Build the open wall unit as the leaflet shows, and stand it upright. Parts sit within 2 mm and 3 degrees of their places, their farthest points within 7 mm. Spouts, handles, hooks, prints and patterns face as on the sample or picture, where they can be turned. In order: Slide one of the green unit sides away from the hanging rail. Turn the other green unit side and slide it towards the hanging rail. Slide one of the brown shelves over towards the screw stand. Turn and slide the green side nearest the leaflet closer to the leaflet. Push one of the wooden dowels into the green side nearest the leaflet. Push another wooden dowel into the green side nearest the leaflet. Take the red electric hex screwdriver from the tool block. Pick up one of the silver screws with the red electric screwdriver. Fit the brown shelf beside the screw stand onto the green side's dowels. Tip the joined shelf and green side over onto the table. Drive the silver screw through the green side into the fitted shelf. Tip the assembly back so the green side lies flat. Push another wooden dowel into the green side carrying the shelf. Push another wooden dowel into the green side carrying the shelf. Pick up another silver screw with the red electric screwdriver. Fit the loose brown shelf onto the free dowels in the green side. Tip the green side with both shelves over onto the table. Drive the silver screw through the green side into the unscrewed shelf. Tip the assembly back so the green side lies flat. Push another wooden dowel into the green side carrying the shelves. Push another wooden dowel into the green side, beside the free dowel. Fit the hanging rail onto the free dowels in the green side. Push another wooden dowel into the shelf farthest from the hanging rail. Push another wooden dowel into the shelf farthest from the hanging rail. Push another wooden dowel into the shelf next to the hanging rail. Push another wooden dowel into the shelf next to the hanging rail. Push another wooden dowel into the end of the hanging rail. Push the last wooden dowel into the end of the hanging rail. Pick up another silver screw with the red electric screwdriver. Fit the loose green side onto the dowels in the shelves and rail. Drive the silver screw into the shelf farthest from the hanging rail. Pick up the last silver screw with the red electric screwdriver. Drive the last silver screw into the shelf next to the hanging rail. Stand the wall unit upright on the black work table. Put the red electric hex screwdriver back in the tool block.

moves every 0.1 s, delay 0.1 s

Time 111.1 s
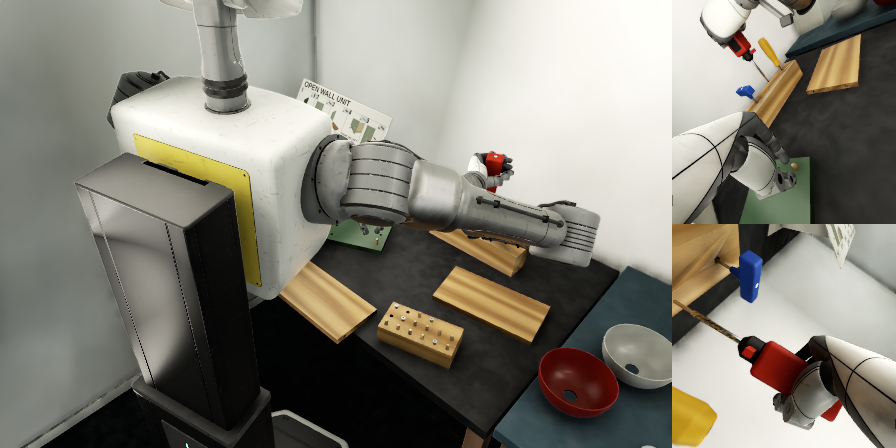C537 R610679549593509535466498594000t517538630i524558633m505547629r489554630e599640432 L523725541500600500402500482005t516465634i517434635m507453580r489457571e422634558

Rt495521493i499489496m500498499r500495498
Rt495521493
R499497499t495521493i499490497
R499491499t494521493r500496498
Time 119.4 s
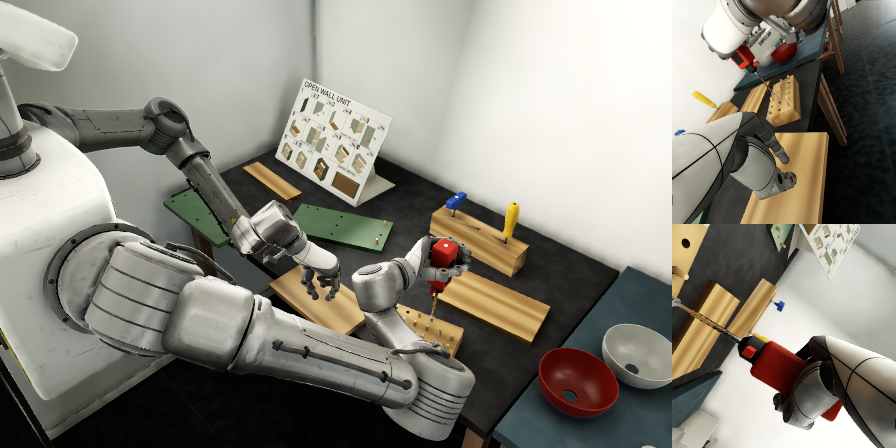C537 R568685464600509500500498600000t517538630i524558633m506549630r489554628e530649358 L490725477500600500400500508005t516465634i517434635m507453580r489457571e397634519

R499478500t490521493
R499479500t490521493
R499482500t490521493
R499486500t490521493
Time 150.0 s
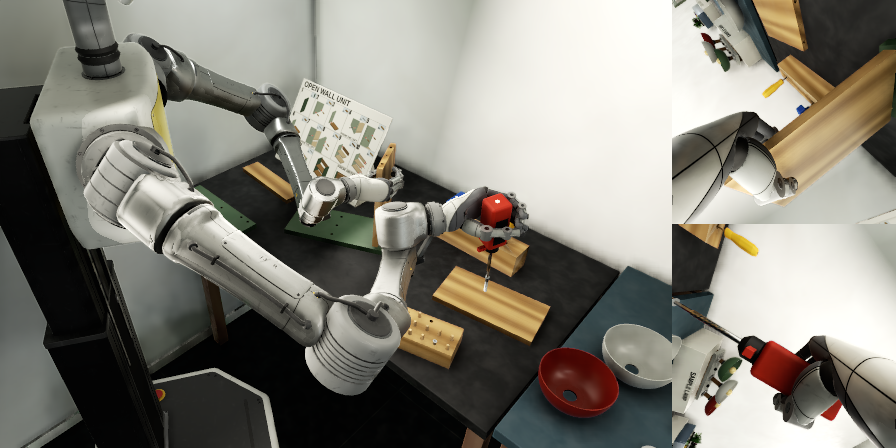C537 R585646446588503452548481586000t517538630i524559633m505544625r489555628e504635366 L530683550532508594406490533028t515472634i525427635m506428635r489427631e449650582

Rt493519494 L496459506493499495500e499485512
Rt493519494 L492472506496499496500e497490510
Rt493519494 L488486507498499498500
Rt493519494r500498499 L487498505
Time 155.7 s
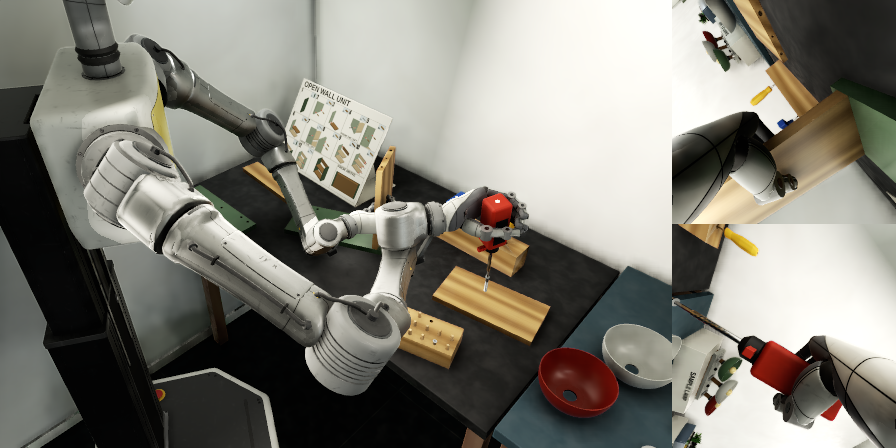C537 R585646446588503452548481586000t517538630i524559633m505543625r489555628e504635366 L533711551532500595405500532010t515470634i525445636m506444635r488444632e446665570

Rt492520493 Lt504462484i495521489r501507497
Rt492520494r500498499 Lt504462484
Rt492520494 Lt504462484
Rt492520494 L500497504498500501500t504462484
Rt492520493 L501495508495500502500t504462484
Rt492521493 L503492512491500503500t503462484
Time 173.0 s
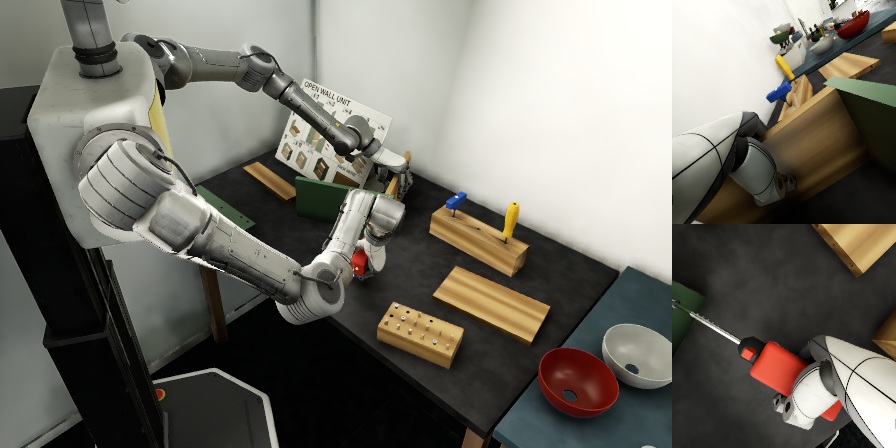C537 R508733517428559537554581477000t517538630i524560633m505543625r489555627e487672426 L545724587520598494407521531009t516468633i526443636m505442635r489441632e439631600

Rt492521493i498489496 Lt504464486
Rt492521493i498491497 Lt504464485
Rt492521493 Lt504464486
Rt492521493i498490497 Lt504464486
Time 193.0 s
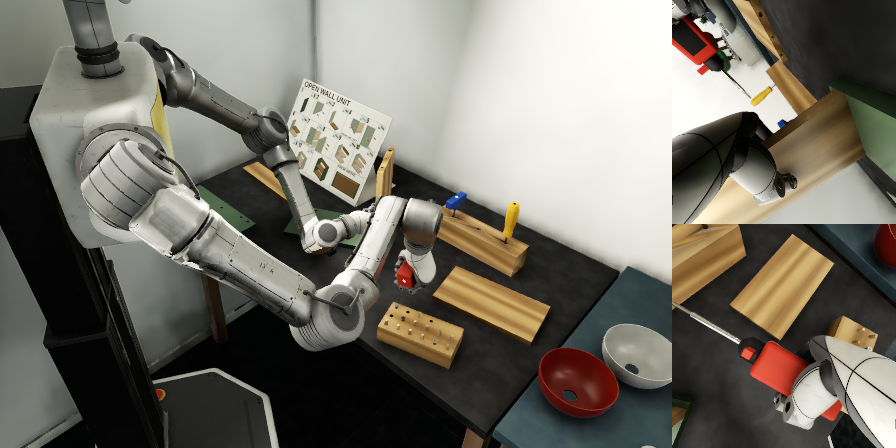C537 R539721493450574545564567463000t517539630i525557631m505549630r489557629e495667406 L532711551532500595405500532010t515469634i525444636m505443635r489443632e448663569

Rt499521493
Rt499521493
Rt499521493
Rt499521493 L499497499
Rt499521493
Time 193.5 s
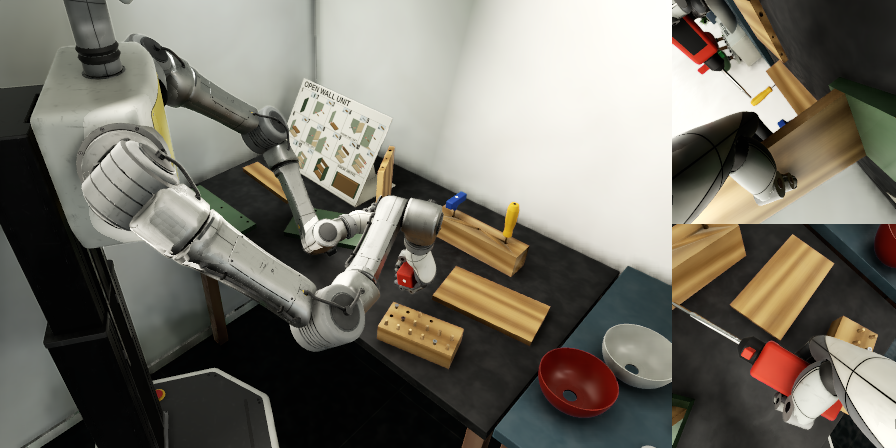C537 R540721493450574545564567463000t517539630i525557631m505549630r489557629e495667406 L532711551533500595405500533010t515469634i525444636m505443635r489443632e448662570

Rt499521493
Rt499521493
Rt499521493
Rt499521493
Rt499521493
Rt499521493i497487495
Rt499521493 L499499499500500500500t505470490i496516493m500506498r500505498
Rt498521493r500499500 Lt502489498i499506498m500502499r500502499
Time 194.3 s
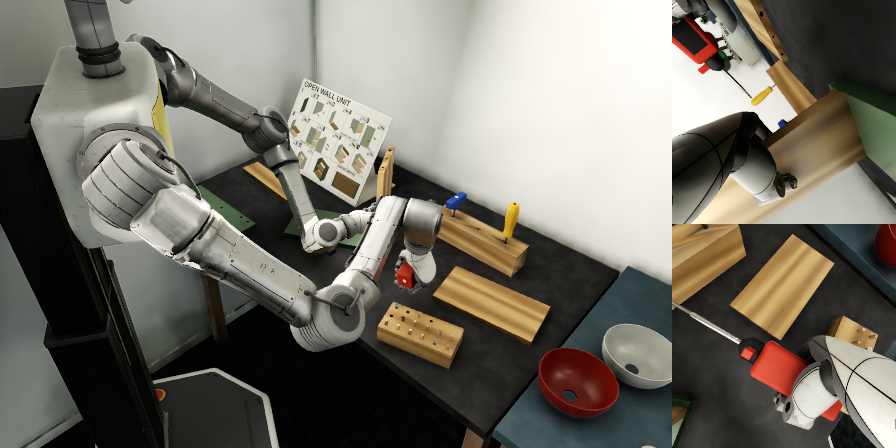C537 R540721493450574545564567463000t517539630i524557631m505549630r489557629e495667406 L533711551532500595405500532010t515469634i525444636m505443635r489443632e448662570

Rt498521493 Lt500501500i500499500m500500499r500499500
Rt498521493 L498498500m500499500
Rt498521493 Li500499500m500499500r500499500
Rt498521493 Lt500500499r500499500
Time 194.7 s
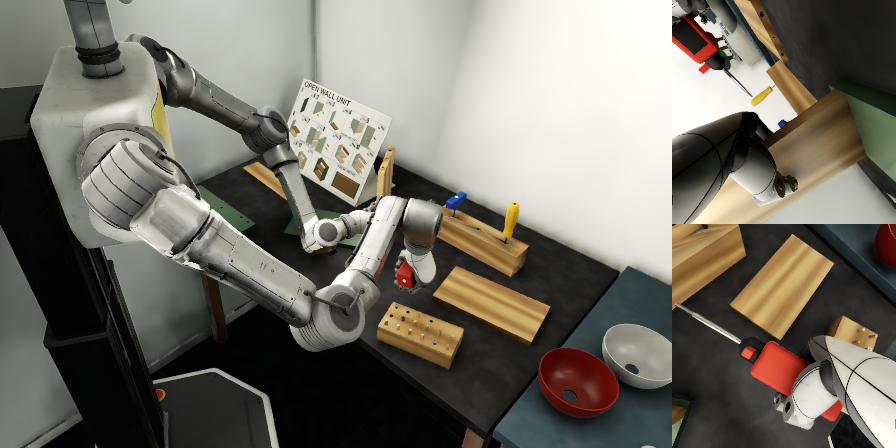C537 R540721493450574545564567463000t517539630i523557631m505549630r489557629e495667406 L532711551532501595405500532014t515471634i526442637m505441635r489441632e448662570

Rt498521493 Lt500502499i500498499m500497499r500497500
Rt498521493 Lt499505500i500491500m500491500r500492499
Rt498521493 Lt499506500i499483499m500488500r500492499
Rt498521493 Lt499506500i499485499m501487500r500490499
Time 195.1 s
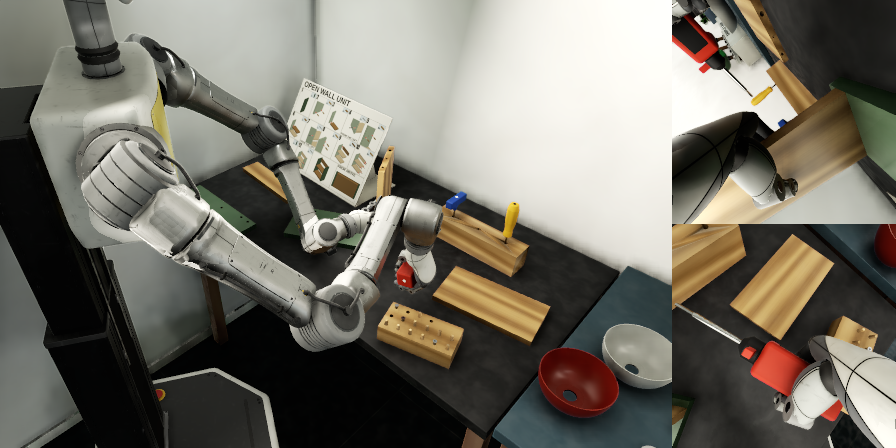C537 R539721493450574545564567463000t517539630i523557631m505549630r489557629e495667406 L532710551532500595405500532024t514475633i526435636m505435635r489435632e448662570

Rt498521493 Lt499504500m501491500r500489500
Rt498521493 Lt500501501i500497500
R499497500t498521493 L499499498t500499501
R499491500t498521493r500498499 L496499491t500497500
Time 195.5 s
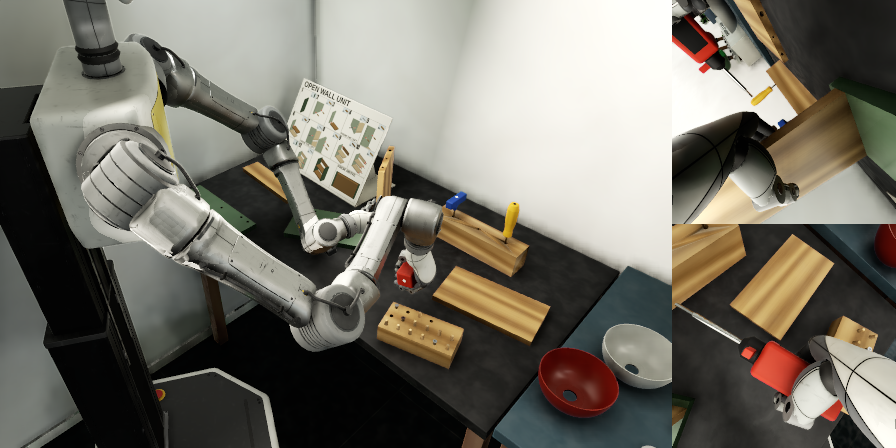C537 R540721493450574545564567463000t517539630i523557631m505549630r489557629e495667406 L532710551532500595405500532040t514479634i525423635m506424635r489423631e448662570

R499484499501500499500t498521493 L493498483t501497500
R499477498502500498500t497521493 L489494473t500497500
R499471499503500498500t497521493m500499500r500499500 L486489465
R499465498505500497500t497521493 L480485464500499499500e505506484
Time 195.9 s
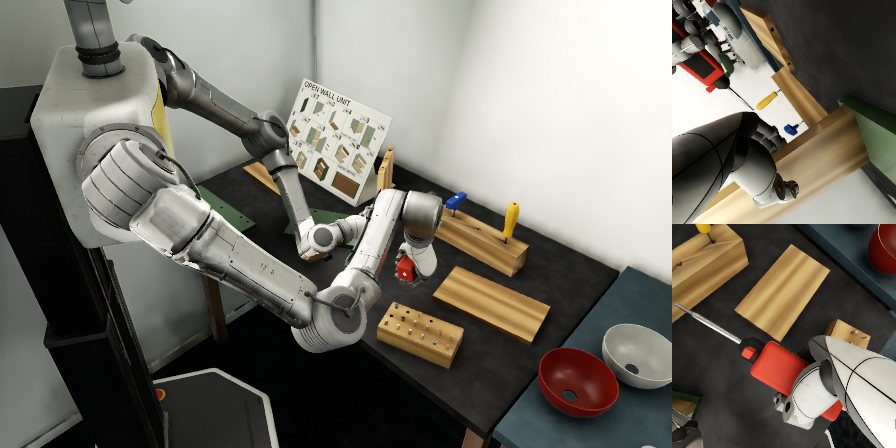C537 R539714493451573547566567464000t517539630i523557631m505549630r489556629e495666405 L529709542533501595405500533036t514476634i525423635m506423635r489423631e448664567

R499462498507500496500t497521493 L475482468499499498500e497510488
R499465499507500496500t497521493 L468478487498499496500e478516504
R498470499506500497500t497521493 L462475509496498495500e461519518
R498477501505500498500t497521493m500499499 L465472525496498494500e454516526
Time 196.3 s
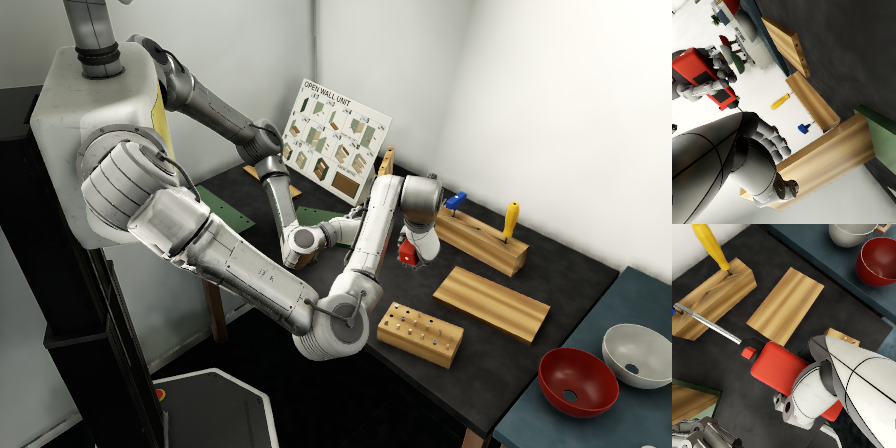C537 R540699492455571554569566470000t517539630i523557631m505548630r489557629e496665400 L518701532532503595405504531036t514475634i525423635m506423635r489423631e445669564

R499484501504500498500t497521493 L472470532496498493500e453511527
R499492500t497521493 L483469537497498493500e462502528
R499497499t497521493 L493468540498498494500
Rt497521493 L503468541498499494500
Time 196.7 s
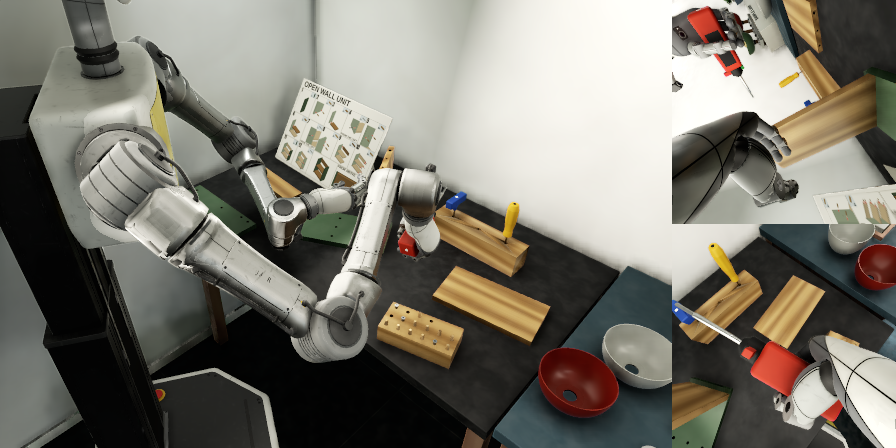C537 R539693493456569557570566473000t517539630i523557631m505548630r489557629e496664397 L507688546530507595405515528036t514475634i525423635m506423635r489423631e426674576

Rt497521493 L509467540497499494500
Rt497521493 L514466537497499494500
R499498499t497521493 L517465533497499494500e504475522
Rt496521493 L519464531497499495500e506474519
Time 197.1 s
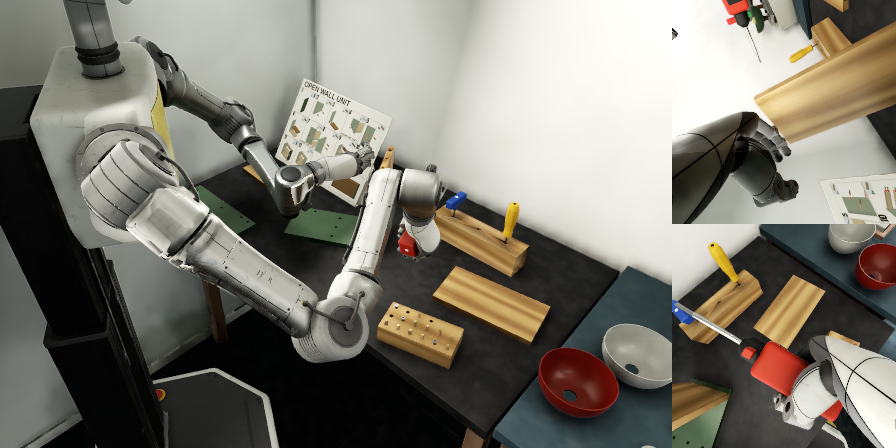C537 R539693493456569557570566473000t517539630i523557631m505548630r489557629e496665397 L512674564529509595406524526036t514475634i525423635m506423635r489423631e421665588

Rt496521493 L521463529497499495500e507476516
Rt496521493 L523463526496499495500e508478513
Rt496521493 L524462525496500494500e509479511
Rt496521493 L524462525497500494500e509479510
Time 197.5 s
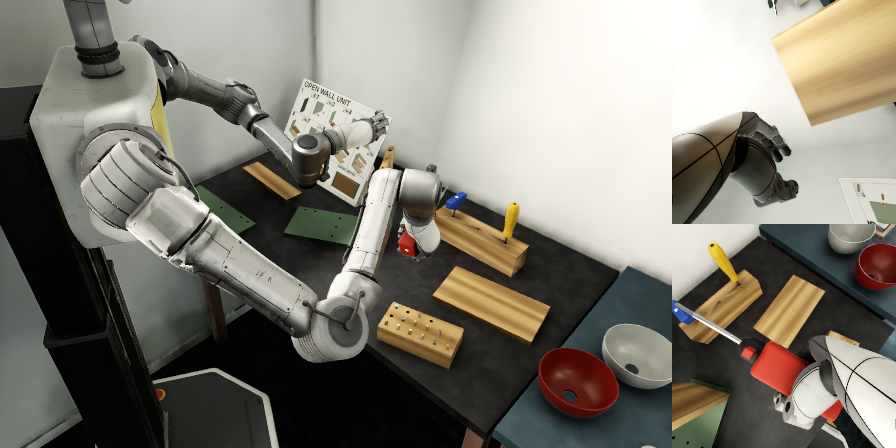C537 R540693493456569557570566473000t517539630i523557631m505548630r489557629e496664397 L522659577528513595408532523036t514475634i525423635m506423635r489423631e424654596

Rt496521493 L523464524497500495500e510480508
Rt496521493 L521467521497500495500e510482506
Rt496521493 L517472517497500496500
Rt496521493 L512478513498500497500
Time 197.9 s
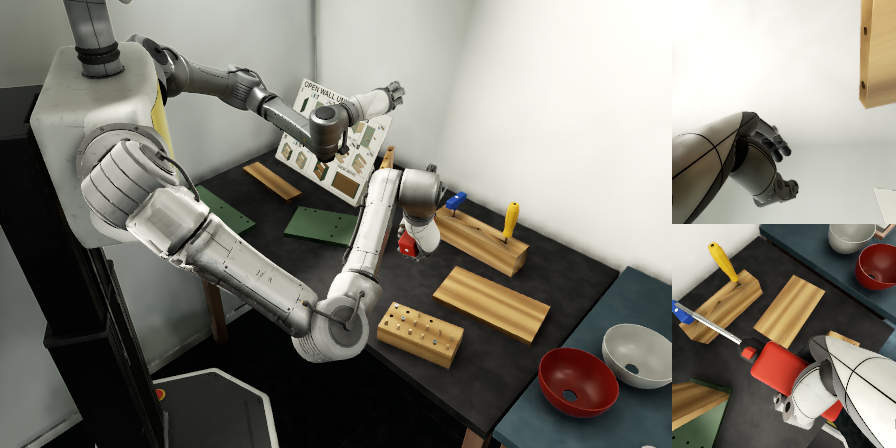C537 R540693493456569557570566473000t517539630i523557631m505548630r489557629e496664397 L532644587529515595411541520036t514475634i525423635m506423635r489423631e428645600

Rt496521493 L509484509499500498500
Rt496521493 L504491504
Rt496521493 L500497500500500499500
Rt496521493
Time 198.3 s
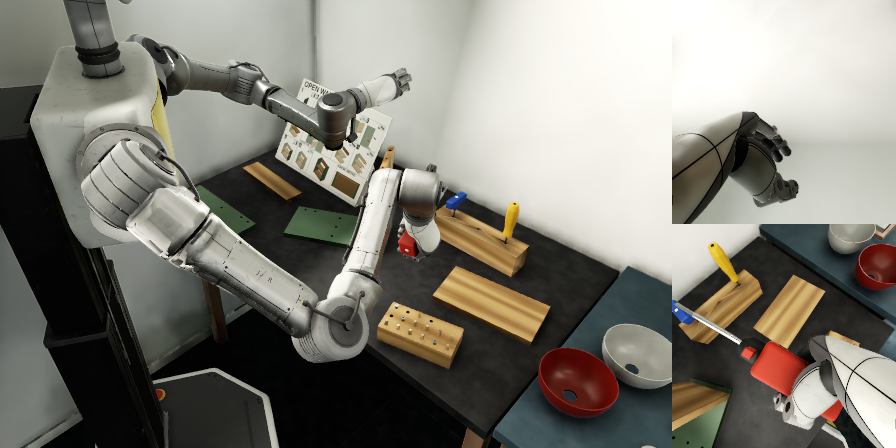C537 R540693493456569557570566473000t517539630i523557631m505548630r489557629e496664397 L536639591529516595412543519036t514475634i525423635m506423635r489423631e429642601

Rt496521493
Rt495521493
Rt495521493
Rt495521493 L499499498
Rt495521493 L499499497
Rt495521493
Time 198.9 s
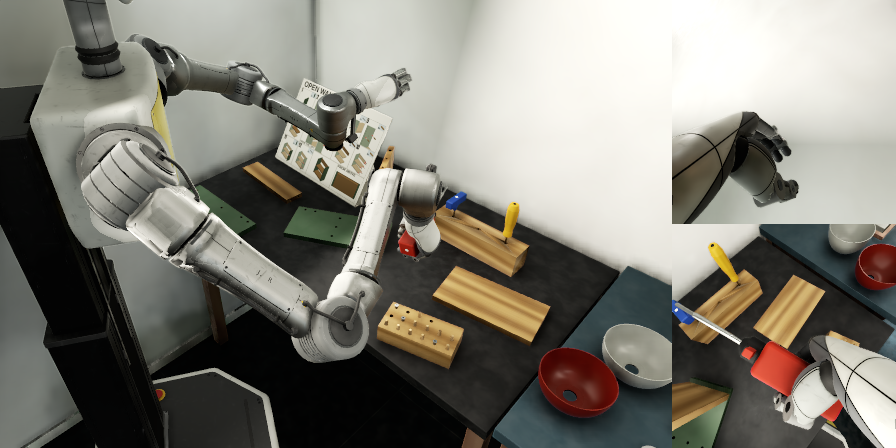C537 R540693493456569557570566473000t517539630i523557631m505548630r489557629e496664397 L536639591529516594412543519036t514475634i525423635m506423635r489423631e429642601

Rt495521493
Rt495521493
Rt495521493
Rt495521493i499487495 B500498501
Rt495521493 B502492502
Rt495521493 B504484505
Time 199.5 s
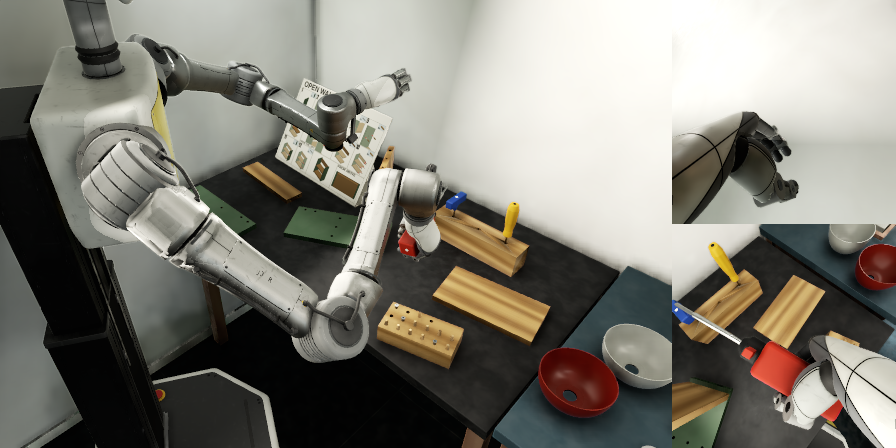C537 R540693493456569557570566473000t517539630i523557631m505548630r489557629e496664397 L536639590528516595412543519036t514475634i525423635m506423635r489423631e430642600

Rt495521493 B507476508
Rt495521493 B509467510
Rt495521493 B511460512
Rt495521493 B512453515
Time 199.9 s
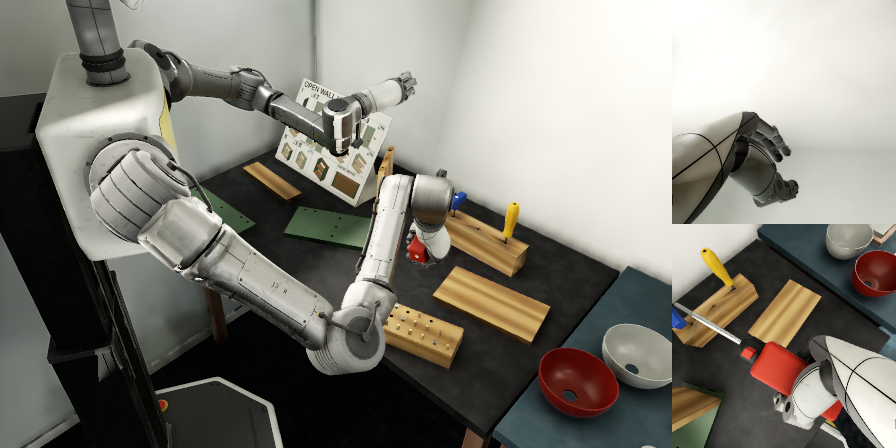C537 R545693486455569556571566475000t517539630i523557631m505548630r489557629e503664391 L539639583526516595412543517036t514475634i525423635m506423635r489423631e432642592

Rt494521493 B514448517
Rt494521493 B516443518
Rt494521493 B517439519
Rt494521493 B518436520
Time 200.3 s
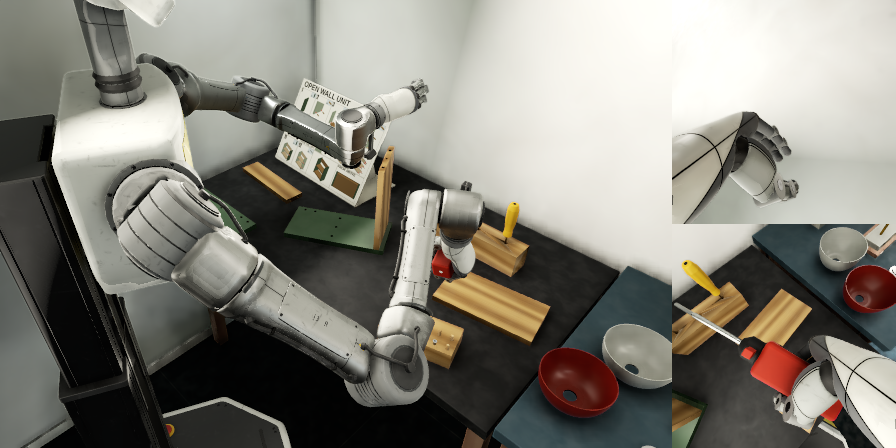C537 R557693474452569553572566479000t517539630i523557631m505548630r489557629e519664377 L545639570521516596411543512036t514475634i525423635m506423635r489423631e438642574

Rt494521493 B518434521
Rt494521493 B518433521
Rt494521493 B518433521
Rt494521493 B519435521
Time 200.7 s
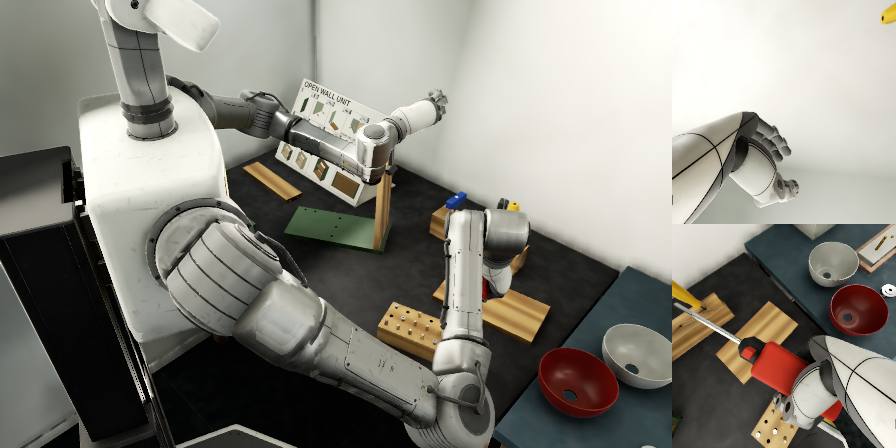C537 R572693459448569550573566484000t517539630i523557631m505548630r489557629e540664360 L554639554515516598410543507036t514475634i525423635m506423635r489423631e446642552

Rt494521493r500498499 B518437520
Rt494521493 B516441519
Rt494521493 B515445518
Rt494521493r500499500 B514451516
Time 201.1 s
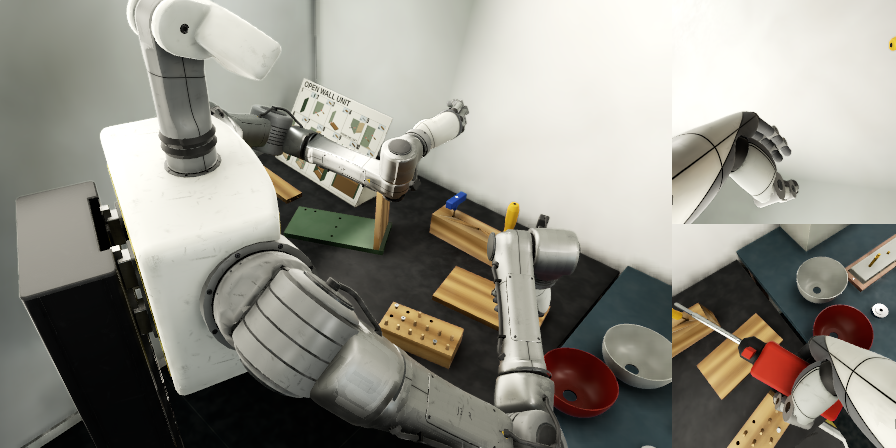C537 R587693446445569547574566488000t517539630i523557631m505548630r489556629e561664345 L563639540509516598410543501036t514475634i525423635m506423635r489423631e456642531

Rt494521493 B511457513
Rt494521493 B509464511
Rt494521493 B508472509
Rt494521493 B506480507
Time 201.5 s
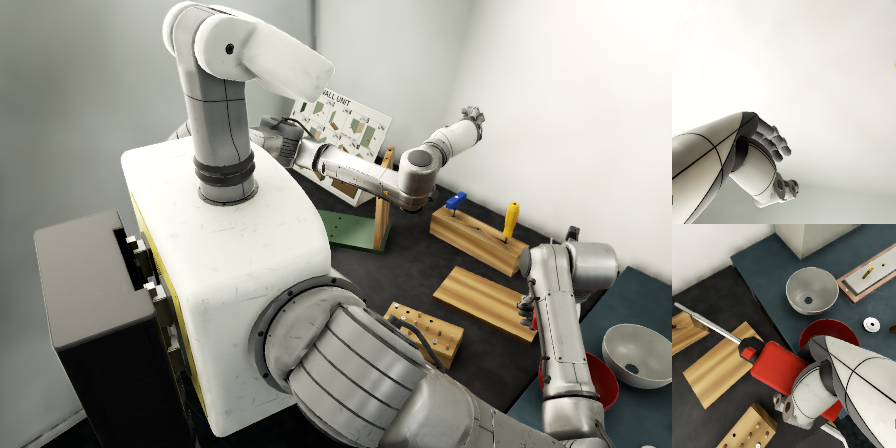C537 R597693438443569545574566491000t517539630i523557631m505548630r489557629e576664336 L570639531505516599410543498036t514475634i525423635m506423635r489423631e463642517

Rt494521493m501500500 B503488504
Rt493521493
Rt493521493m500501501
Rt493521493m500502502
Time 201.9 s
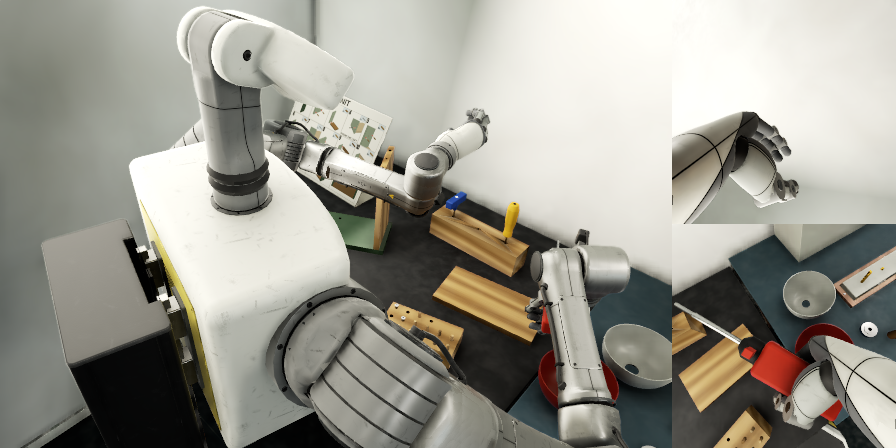C537 R599693436443569544574566492000t517539630i523557631m506549630r489557629e581664333 L571639529504516599410543497036t514475634i525423635m506423635r489423631e466642513

Rt493521493m500501501
Rt493521493m500499499
Rt493521493
Rt493521493
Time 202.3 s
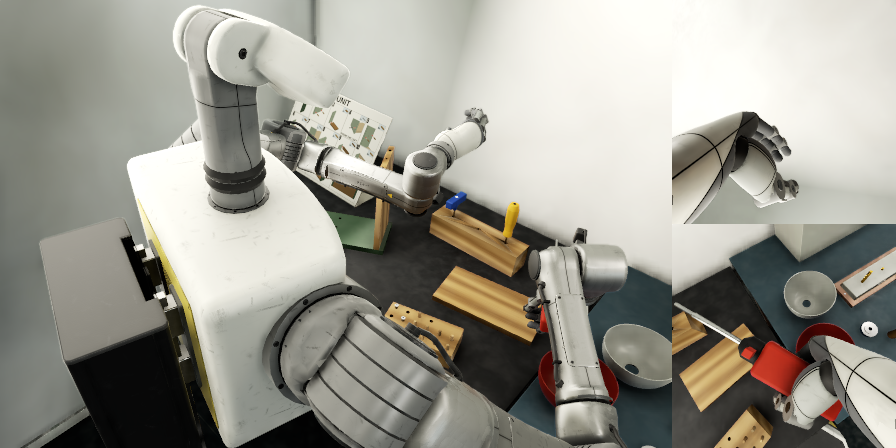C537 R599693437443569544574566492000t517539630i523557631m506550631r489557629e581664333 L571639530504516599410543497036t514475634i525423635m506423635r489423631e466642513

Rt493521493
Rt493521493
Rt493521493
Rt493521493 Li500499500
Rt493521493 Lt499505501i499493502m500506496r500502499
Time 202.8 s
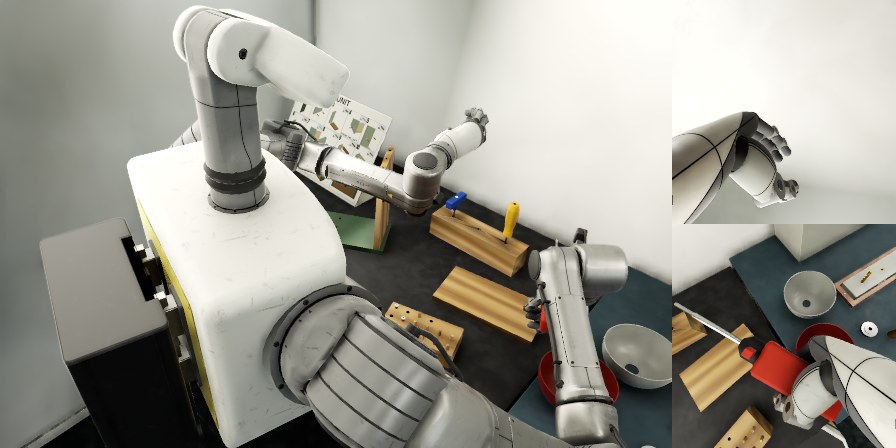C537 R599693437443569544574566492000t517539630i523557631m506549630r489557629e581664333 L571639530504516599410543497036t514475634i525423635m506423635r489423631e466642513

Rt493521493 Lt497517502i496481502m499522482r499518490
Rt493521493 Lt496526501i494473500m499526464r499529472
Rt493521493 Lt496527498i494474497m501519457r500530454
Rt493521493 Lt497518497i495485497m501508470r501513458
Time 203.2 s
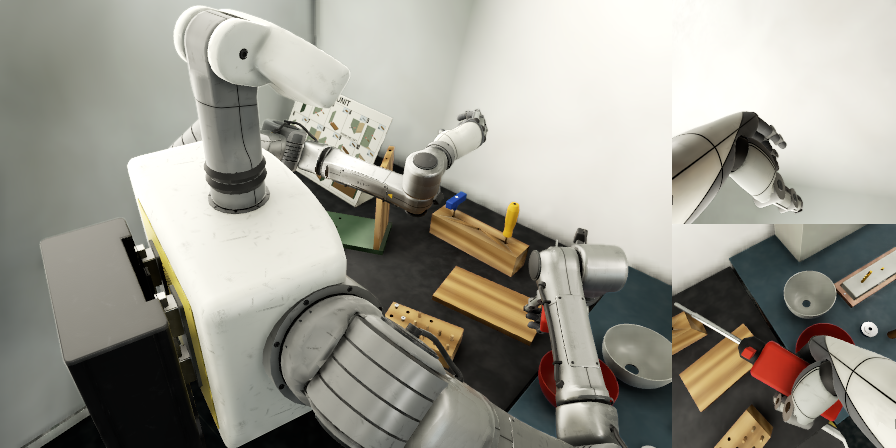C537 R599693437443569544574566492000t517539630i523557631m506549630r489557629e581664333 L571639530504516599410543497062t510501635i519394636m506451597r488454600e466642513

Rt493521493 Lm501501485r501503473
Rt493521493 Lm500501494r501499489
Rt493521492 Li500499500m500500496r500500495
Rt493521492 L498500497499500500500t500497501i500502501
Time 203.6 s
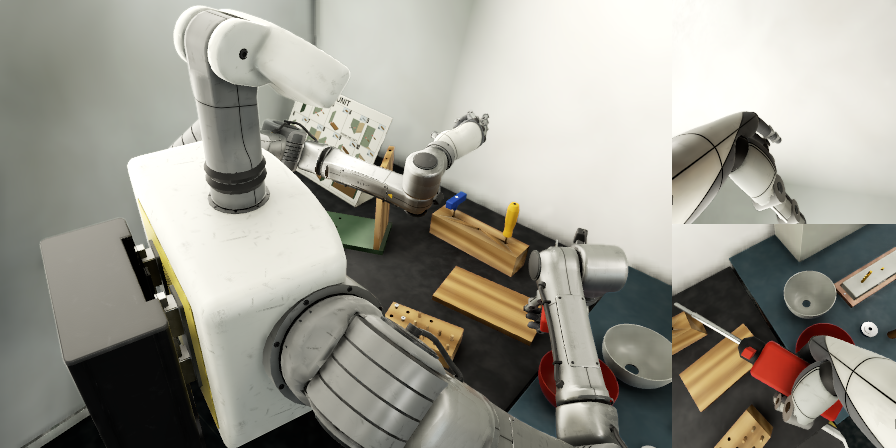C537 R599693437443569544574566492000t517539630i523557631m506549630r489557629e581664333 L571639530504516599410543497073t509510633i516388634m506453582r489457573e466642513

Rt493520493 L495505493497501500500t501494501i500506501
Rt492519493m500499499 L492511487494502500500t501491501i500508501
Rt492519493 L488517481490503501500t502490500i500509500
Rt492519493 L485522477487504501500t502491500i500510500
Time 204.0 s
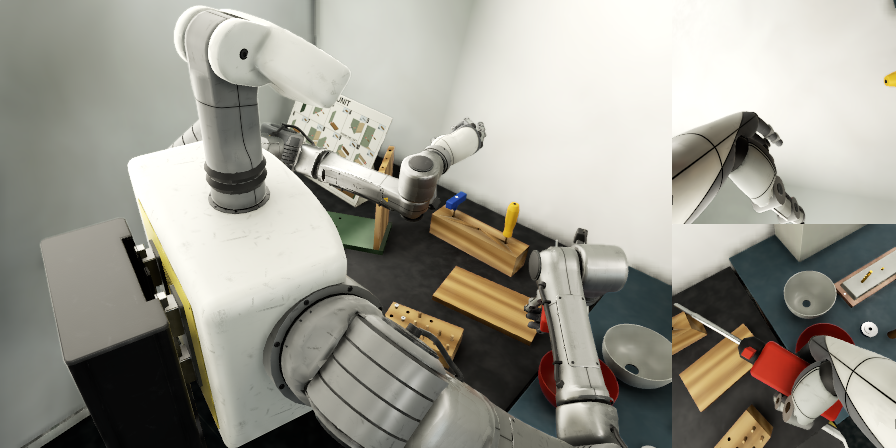C537 R599693437443569544574566492000t517540629i523557631m506549630r489557629e581664333 L568645525507525597410542495058t510500634i516398636m506453580r489457572e463645512

Rt495520493m500499500 L482527474485505501500t502492500i500510500e485513495
Rt495520493r500498499 L481529471484505501500t502491500i500510500e484513495
Rt495520493 L480530471484504501500t502491500i500510500e484514493
Rt495520494 L481531471483504502500t502491500i500510500e484515492
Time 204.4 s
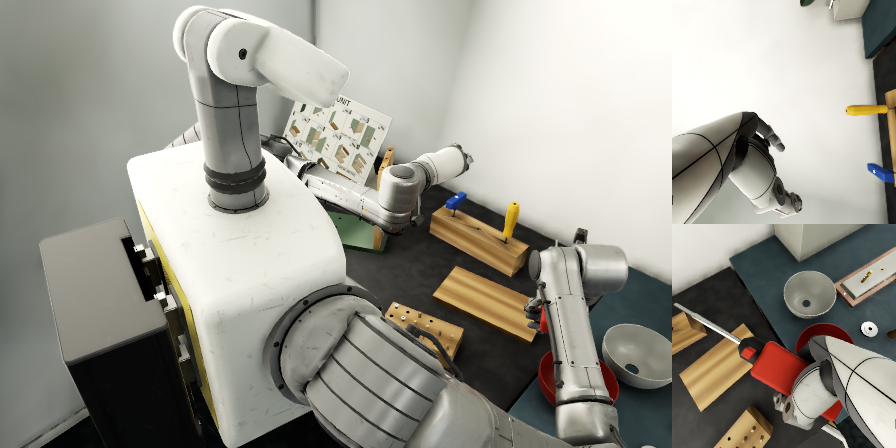C537 R599693437443569544574566492000t517540629i523557631m506549630r489556629e581664333 L562657514513544589409540493042t512490634i516410636m506453580r489457572e457650510

Rt494520494r500499500 L481531471483504502500t502491500i500511500e484515492
Rt495520493 L481530471483503502500t502491500i500511500e484515491
Rt495521493 L482530472483502502500t501493500i500511500e485514491
Rt495521493 L482530473483502503500t501493500i500511500
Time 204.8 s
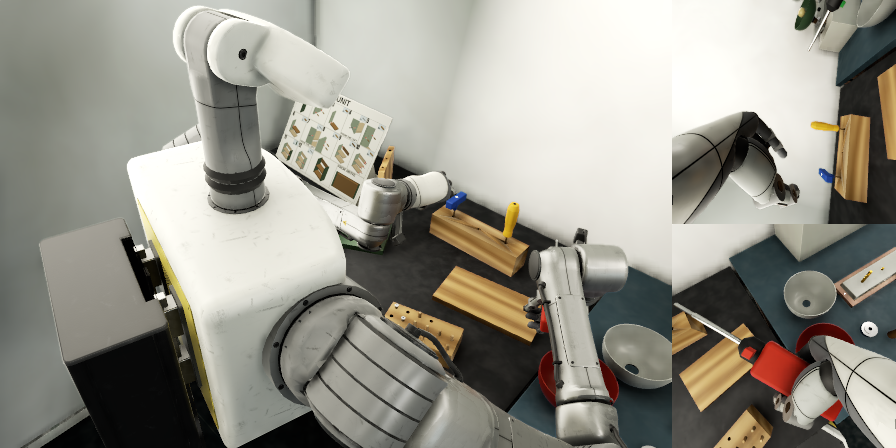C537 R599693437443569544574566492000t517539630i523557631m506549630r489557629e581664333 L554671501516566574407536488024t514479634i516423636m506453580r489457572e449656507

Rt495521493 L482530472483502503500t502491500i500506500
Rt495521493 L482530472482501503500t502490500i500506500
Rt494521493 L482531472482501503500t500496499i501508498r500500499
Rt494521493 L482531473483501503500t500501500i500502500
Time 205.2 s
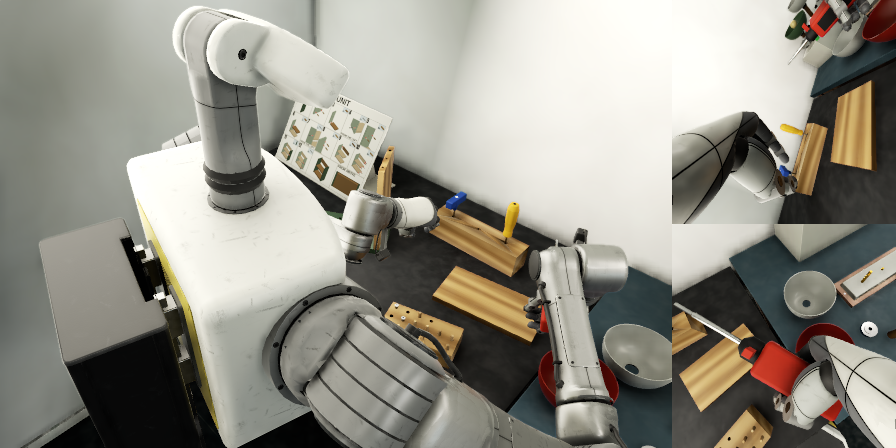C537 R599693437443569544574566492000t517539630i523557631m506549630r489557629e581664333 L546686488514584553406528482009t515468634i517433636m506453580r489457572e441663502

Rt494521493 L482531473483500504500t500499500i500499500e485509490
Rt494521493 L483531473483499505500t500497500e487508491
Rt494521493 L483531473483499505500i500501500r500500501e487509490
Rt494521493m500499499 L483531473484499505500t501487497i502513496m500500498r500500499e486509489
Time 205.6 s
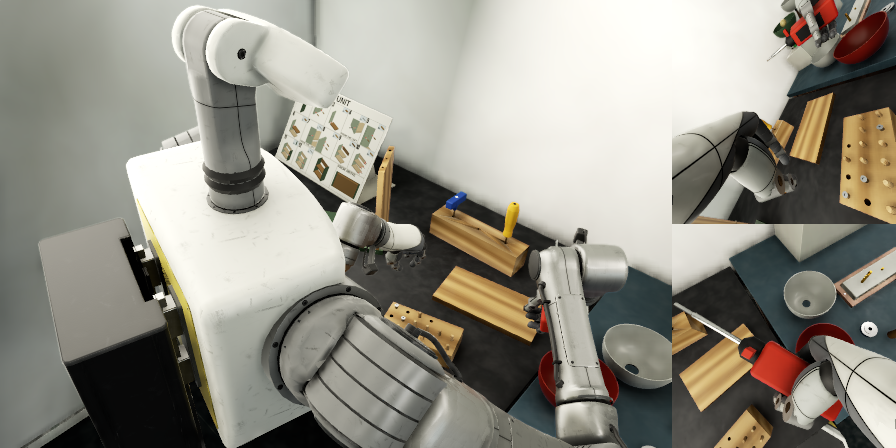C537 R599693437443569544574566492000t517539630i523557631m506549630r489557629e581664333 L539701476509595530405517475007t516467634i517435635m506453580r489457571e434667497

Rt494521493 L484529475485499505500t500499500i499499500m501500500r500500501e487507490
Rt494521493 L486525478486499504500t500501501m500500501
Rt494521493 L489519483489500503500r500500501
Rt494521493 L492514488492500502500
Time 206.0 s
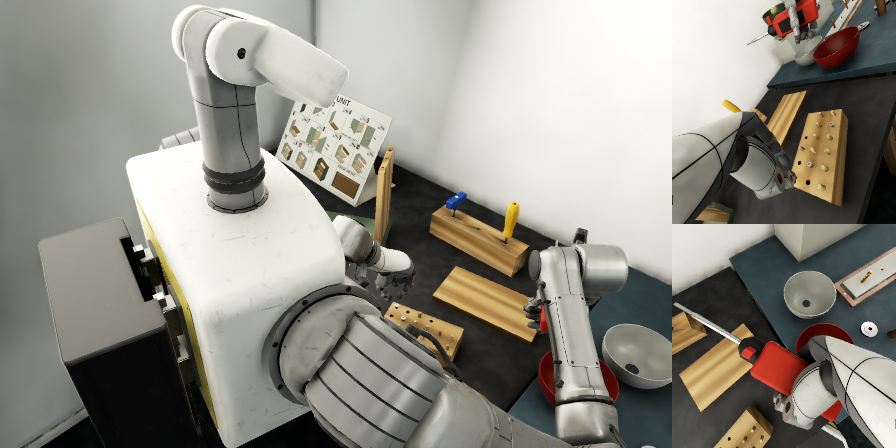C537 R599693437443569544574566492000t517539630i523557631m506549630r489557629e581664333 L532714465502600508404505472004t516464634i517435635m507453580r489457572e427671492

Rt494521493 L494510491495499502500i500499500
Rt494520493 L496506493497499501500
Rt494520493 L497504495498500500500
Rt494520493 L498502497498500500500
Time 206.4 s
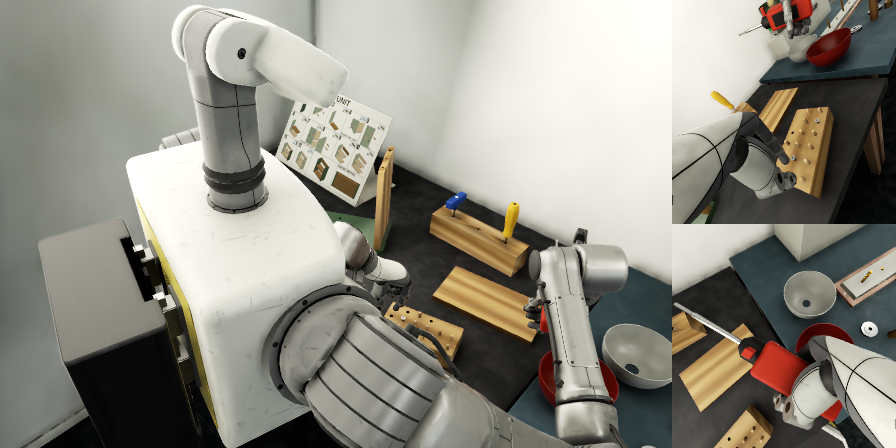C537 R599693437443569544574566492000t517539630i523557631m506549630r489557629e581664333 L530718461501600501404501471005t516465634i517434635m507453581r489457572e425672489

Rt494520493 L498501499
Rt494520493
Rt494520493
Rt494520493m500498499
Rt494520493
Rt494520493
Rt494520493m499499499 L498504499
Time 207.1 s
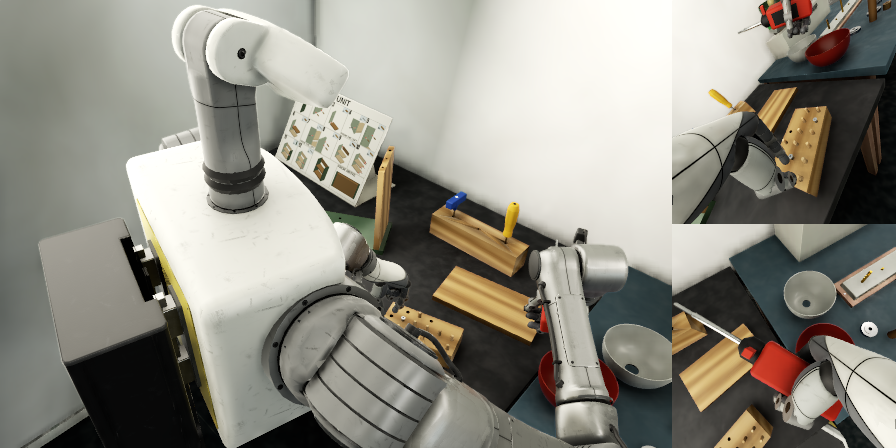C537 R599693437443569544574566492000t517539630i523557631m506549630r489557629e581664333 L530718461500600500404500471005t516465634i517434635m507453581r489457572e424672489

Rt494520493 L497512499
Rt494520493 L497515499
Rt494520494i499488496 L498513499
Rt494520494 L499509499
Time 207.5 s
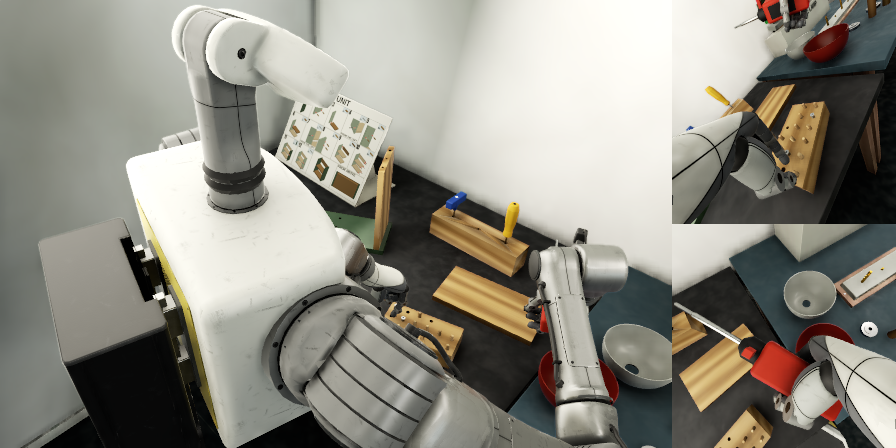C537 R599693437443569544574566492000t517539629i523557631m505548630r489557629e581664333 L529723461500600500404500471005t516465634i517434635m507453581r489457572e423673487

Rt494520493 L499507499
Rt494521493i498487495 L499505498
Rt494521493 L499503499
Rt494520493
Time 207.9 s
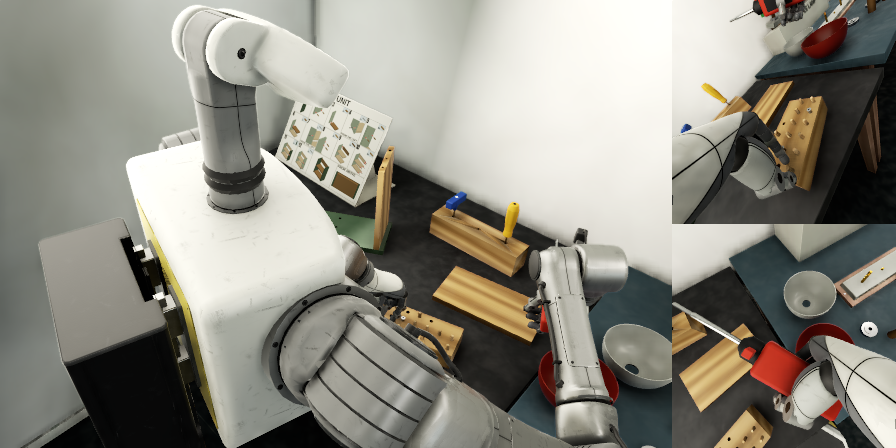C537 R599693437443569544574566492000t517539630i524558632m505548629r489557629e581664333 L529727460500600500404500471005t516465634i517434635m507453581r489457572e422674486

Rt494521493
Rt494520493
Rt494520493
Rt494520493 Lt500499500
Rt494520494 Lt501495500i500503500
Rt493520494 L500500499500500501500i500504500
Rt494520494 Li500504500
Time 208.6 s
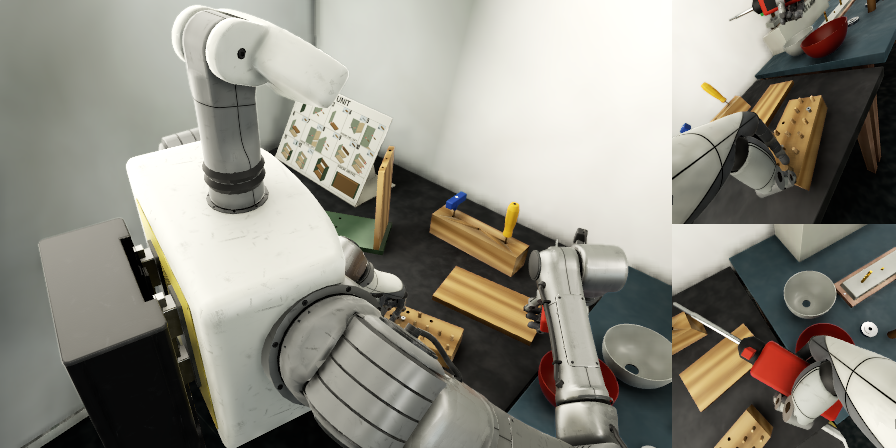C537 R599693437443569544574566492000t517539630i524558632m505548629r489557629e581664333 L529727461500600500404500471001t516462634i517436635m507453581r489457572e422674486

Rt494521493 L500500499t500496499i500504499m500500499r500500499
Rt494521492 Lt501496499i501504499m500500497r500500497
Rt494521492 L499501499t501495499m500500496
Rt494521493i498486494 Lt500496499r500500497
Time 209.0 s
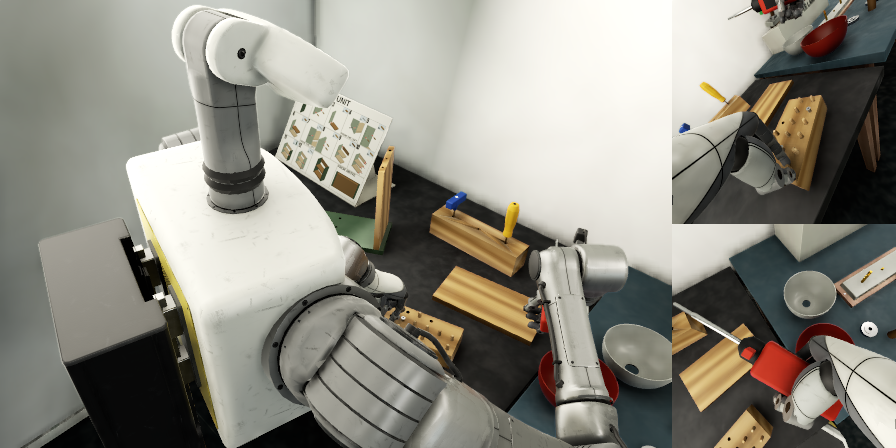C537 R599693437443569544574566492000t517539629i524558632m505548629r489557629e581664333 L529727461500600500404500471000t517459634i517439635m507453578r489457569e423674486

Rt493519494 Lt500496499m500500497r500499497
Rt493520494i498487495 L499499499m500500497
Rt493520493 L499498499r500499498
Rt494521493 L499495499
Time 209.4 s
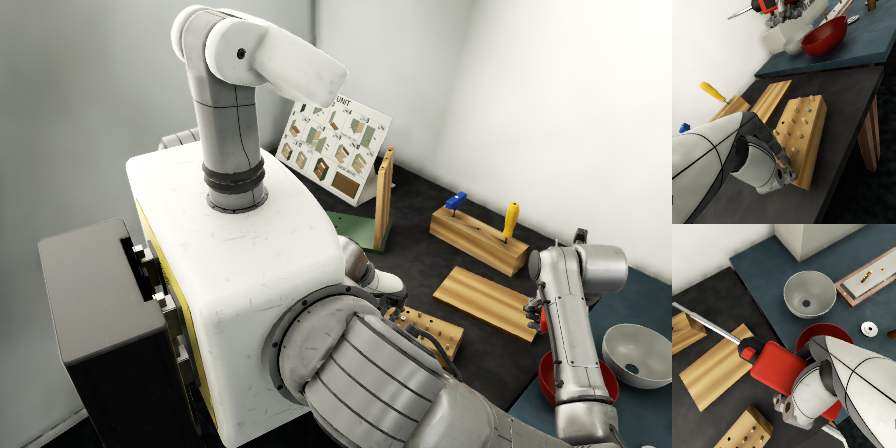C537 R599693437443569544574566492000t517538630i524557631m505548629r489557629e581664333 L529727461500600500404499471000t517459634i518438635m507453575r489456566e423674486

Rt494521493 L500492499
Rt494521493 L500493499e504497506
Rt494521493
Rt494521493
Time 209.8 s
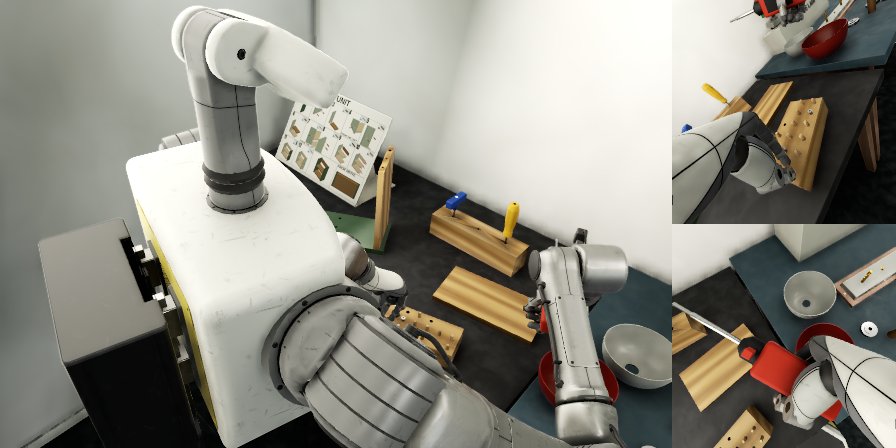C537 R599693437443569544574566492000t517539630i524557631m505548629r489557629e581664333 L529725460499600500404499471000t517459634i518438635m507453574r489455566e423673487

Rt494521493
Rt494521493
Rt494521493
Rt494521493
Rt494521493
Rt494521493 L500500500
Rt494521493
Rt494521493 L499499499
